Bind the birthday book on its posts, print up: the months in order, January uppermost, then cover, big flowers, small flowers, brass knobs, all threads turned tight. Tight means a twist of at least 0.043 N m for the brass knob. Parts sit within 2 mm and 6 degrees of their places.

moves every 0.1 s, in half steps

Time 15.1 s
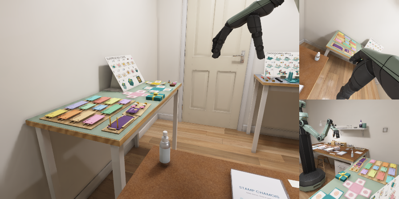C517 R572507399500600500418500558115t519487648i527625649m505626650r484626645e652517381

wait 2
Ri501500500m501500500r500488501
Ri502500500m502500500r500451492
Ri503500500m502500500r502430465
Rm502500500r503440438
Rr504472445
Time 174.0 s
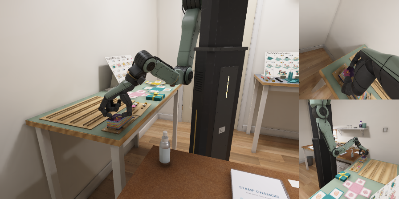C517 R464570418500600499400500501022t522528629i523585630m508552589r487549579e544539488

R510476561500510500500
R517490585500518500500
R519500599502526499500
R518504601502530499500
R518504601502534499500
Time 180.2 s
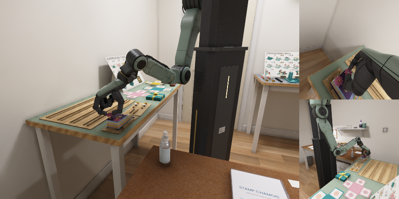C517 R455570421500600500400500500010t522535629i524574631m508554576r487551568e541538487

R500500500
R499502498
R499504498
R500508500
R500514500
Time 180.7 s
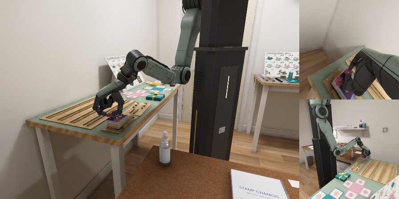C517 R455571421500600500400500500010t522535629i524574631m508554576r487551568e541538487

R500518500
R500512500
R501506502
hold
hold
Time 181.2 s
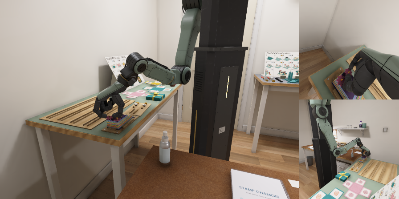C517 R455573421500600500400500500010t522535629i524574631m508554576r487551568e541538487

Rt501503498i501496499
Rt500501500i500499500
Rt500499500i500501500
hold
Rt500499500i500501500
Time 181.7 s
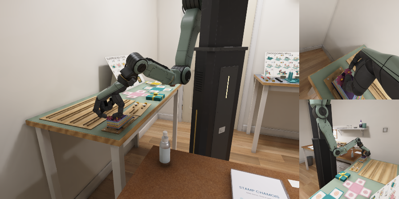C517 R455573421500600500400500501011t522534629i524575631m508554576r487551568e541538487

Rt500498500i500502500
Rt500496500i499506500m500499506r500498505
Rt500498499m500498509r500499506
Rm500498509r500499506
Rm500500507r500499507
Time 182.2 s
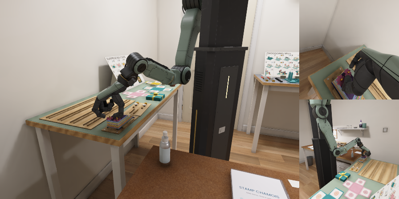C517 R455573421500600500400500501016t523531629i523581631m508551585r487550574e541538487

R500496500
R502480503m500501503r500499504
R505466511r500500502
R519470538500506500500
R536484567500512500500
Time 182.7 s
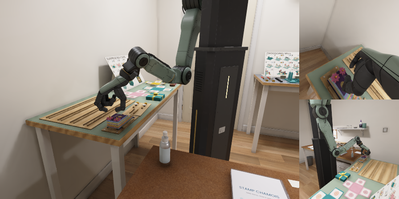C517 R457568425500600500400500502016t522531629i523581631m508552589r487549579e542539489

R545494583500516500500
R548500591500522500500
R549504593502528499500
R548506591502530499500
R548506591502532499500
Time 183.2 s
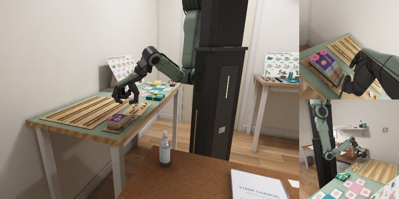C517 R470567449499600499403499524016t522531629i523581631m508552589r487549580e556542504

R548506591502532499500
R548504591502532499500
R549504593502532499500
R549506593502530499500
R549508590502528499500
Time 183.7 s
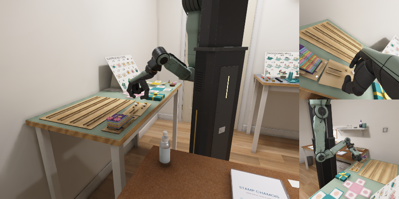C517 R484569476499600499415500553016t522531629i523581631m508552589r487549580e570542519

R544514582502524499500
R536524570503518501500
R522534543503510501500
R510536518
R502522506502500499500
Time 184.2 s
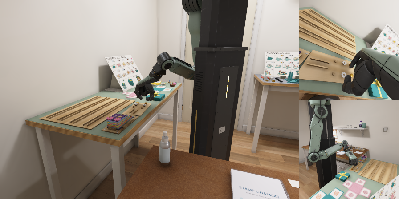C517 R491575489499600500422499562016t522531629i523581631m508552589r487549580e582539528

R500506500
hold
R500500500
R500502500
R499510498
R498520497
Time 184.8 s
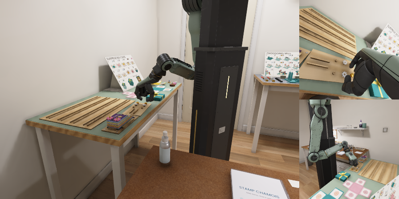C517 R491577489499600500422499562016t522531629i523581631m508552589r487549580e582539528

R499524498501502497500
R499522498
R497518499500500500500
R500516500
R501510502
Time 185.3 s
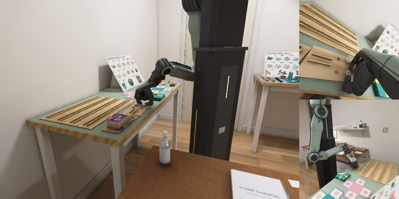C517 R491583489500600500422500563016t522531629i523581631m508552589r487549580e582539528

hold
hold
hold
Rt500504500i501496500
Rt500505500i501495500
Ri501495500
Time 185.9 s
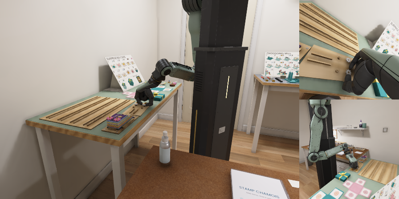C517 R491583489500600500422500563012t522534629i524578631m508552589r487549580e582539528

Ri501495500
Rt500502500i501495500
Rt499500500i500495500
Rt500497500i500495500
Rt500499499i500499499
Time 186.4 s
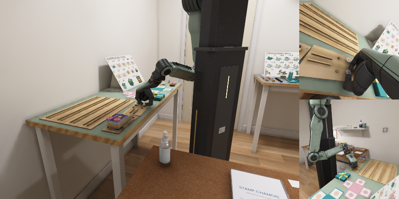C517 R491583489500600500422500563007t522535629i524571631m508552589r487549580e582539528

Rt500503498i500498498m500500499r500500499
Rt500506498i500498498m500500496r500500496
Rt500503499
Rt500503500i500497499m500500496r500500496
R500494500m500500496r500500497
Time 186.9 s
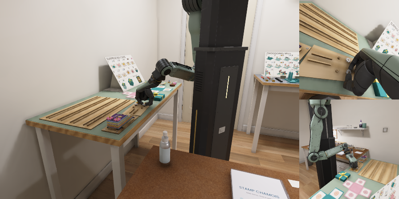C517 R491583489500600500422500563005t522537628i524570630m508553585r487549575e582539528

R500482500t501503499i501496499m500500496r500500497
R499466498t501505498i501496499m500500496r500500497
R498452497m500500496r500501497
R493446483500498500500
R485452457500492500500m500500497r500501497
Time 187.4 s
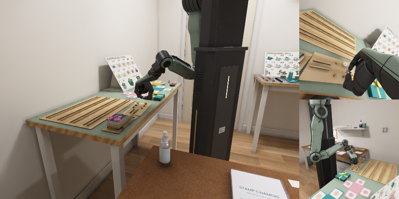C517 R490572486500600500421500562005t522537629i525569630m508553579r487550571e579540526

R474468433500486500500
R467486416502478499500m500501498r500501498
R465496410500472500500
R464500408497470499500m500501499r499502499
R464500408497468499500
